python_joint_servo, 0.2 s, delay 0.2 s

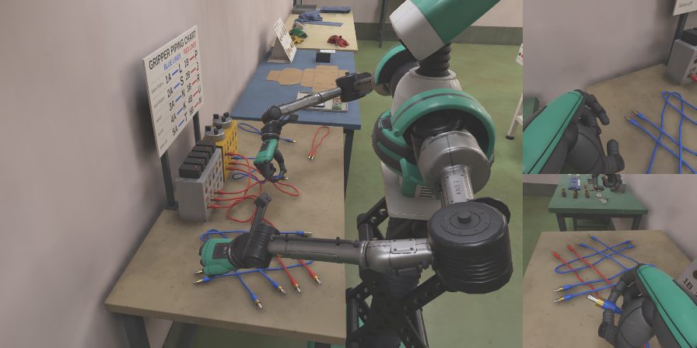R joints 47 55 -64 102 106 -61 -23, 370 -102 135, -45 22 -87, 46 89 -1, 2, tips 18 34 106, 18 57 108, 7 45 63, -10 42 56, -22 42 51. L joints 70 92 -91 111 107 -27 11, 433 322 180, -1 -50 -87, -100 3 -1, 13, tips 18 -27 106, 17 -67 108, 6 -43 74, -10 -40 66, -22 -39 59. Torso joints 390. Base. Camera 237 953 818, 15 -84 -53, -98 -18 0
right.servo_j([0.825, 0.952, -1.110, 1.773, 1.844, -1.061, -0.394])
right.gripper.move(0.002)
right.move_thumb(0.018, 0.034, 0.106)
right.move_index(0.018, 0.057, 0.108)
right.move_middle(0.007, 0.045, 0.063)
right.move_ring(-0.010, 0.042, 0.056)
right.move_little(-0.022, 0.042, 0.051)
left.servo_j([1.227, 1.603, -1.583, 1.936, 1.862, -0.463, 0.198])
left.gripper.move(0.013)
left.move_thumb(0.018, -0.027, 0.106)
left.move_index(0.017, -0.067, 0.108)
left.move_middle(0.006, -0.043, 0.074)
left.move_ring(-0.010, -0.040, 0.066)
left.move_little(-0.022, -0.039, 0.059)
torso.move(0.390)
base.move(0.000, 0.000, 0.000)

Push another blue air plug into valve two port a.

right.servo_j([0.850, 1.017, -1.127, 1.873, 1.608, -0.812, 0.120])
right.gripper.move(0.000)
right.move_thumb(0.020, 0.052, 0.095)
right.move_index(0.022, 0.038, 0.096)
right.move_ring(-0.010, 0.043, 0.056)
right.move_little(-0.021, 0.042, 0.051)
left.servo_j([1.226, 1.603, -1.584, 1.936, 1.863, -0.462, 0.197])
